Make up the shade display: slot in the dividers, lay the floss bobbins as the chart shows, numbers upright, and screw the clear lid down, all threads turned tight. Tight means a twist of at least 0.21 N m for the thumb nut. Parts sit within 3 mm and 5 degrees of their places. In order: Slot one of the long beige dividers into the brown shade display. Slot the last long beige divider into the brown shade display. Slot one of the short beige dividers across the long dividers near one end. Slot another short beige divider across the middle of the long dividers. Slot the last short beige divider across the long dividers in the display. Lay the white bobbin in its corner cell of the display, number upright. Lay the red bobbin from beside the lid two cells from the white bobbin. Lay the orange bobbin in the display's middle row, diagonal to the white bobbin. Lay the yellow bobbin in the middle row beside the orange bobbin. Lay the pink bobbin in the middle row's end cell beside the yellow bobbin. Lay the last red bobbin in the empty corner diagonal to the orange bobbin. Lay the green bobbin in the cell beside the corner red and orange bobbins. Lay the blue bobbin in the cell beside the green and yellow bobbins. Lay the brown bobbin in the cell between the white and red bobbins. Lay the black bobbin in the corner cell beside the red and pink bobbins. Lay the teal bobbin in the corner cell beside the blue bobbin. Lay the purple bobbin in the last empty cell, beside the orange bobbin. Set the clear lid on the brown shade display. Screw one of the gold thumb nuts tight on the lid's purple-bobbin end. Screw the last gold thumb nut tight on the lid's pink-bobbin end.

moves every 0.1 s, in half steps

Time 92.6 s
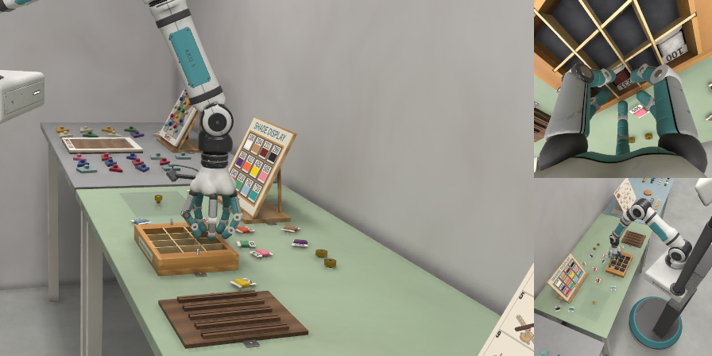C512 R475619645500600500593500538048t500468646i530490646m519526647r481526647l470490647e423468639

hold
R499476498500506500500
R499454498500516500500
R497450497497544503500
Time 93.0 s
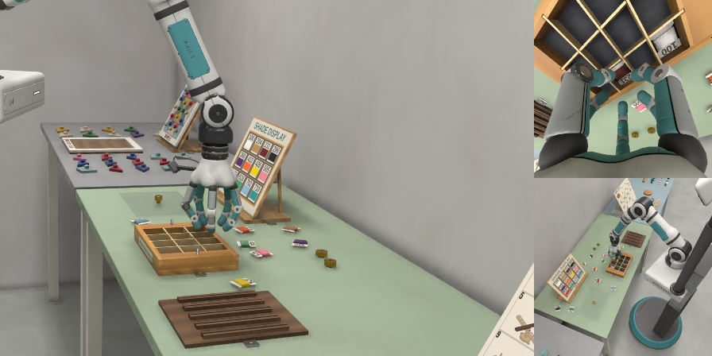C512 R475613645500600500596500529049t500468647i531490646m519526647r481526647l469490647e421465638

R493462496494574507500
R493470494492588506500
R491476494490592506500
R487480493491592504500
